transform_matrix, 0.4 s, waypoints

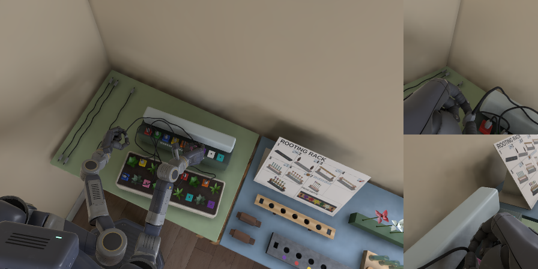R 650 -155 159, 69 32 -65, 42 -91 0, 0, tips 18 39 106, 19 51 108, 7 43 71, -10 40 63, -21 40 57. L 530 105 241, 62 -52 -59, -64 -77 0, 1, tips 16 -35 105, 19 -57 108, 6 -45 63, -10 -43 56, -22 -42 51. Base. Camera 200 -272 1477, 36 7 -93, 40 -91 8
right matrix: 0.591 0.423 0.687 0.650 0.275 -0.906 0.322 -0.155 0.759 -0.002 -0.652 0.159; gripper: 0.000; thumb: 0.018 0.039 0.106; index: 0.019 0.051 0.108; middle: 0.007 0.043 0.071; ring: -0.010 0.040 0.063; little: -0.021 0.040 0.057
left matrix: 0.454 -0.641 0.619 0.530 -0.376 -0.767 -0.520 0.105 0.808 0.003 -0.589 0.241; gripper: 0.001; thumb: 0.016 -0.035 0.105; index: 0.019 -0.057 0.108; middle: 0.006 -0.045 0.063; ring: -0.010 -0.043 0.056; little: -0.022 -0.042 0.051
base: 0.000 0.000 0.000

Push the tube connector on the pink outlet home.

right matrix: 0.591 0.423 0.687 0.650 0.274 -0.906 0.322 -0.155 0.759 -0.002 -0.651 0.156; thumb: 0.023 0.066 0.084; index: 0.026 0.026 0.084; middle: 0.007 0.043 0.066; ring: -0.010 0.040 0.059; little: -0.021 0.040 0.054
left gripper: 0.000; thumb: 0.020 -0.053 0.095; index: 0.022 -0.039 0.096; ring: -0.010 -0.044 0.055
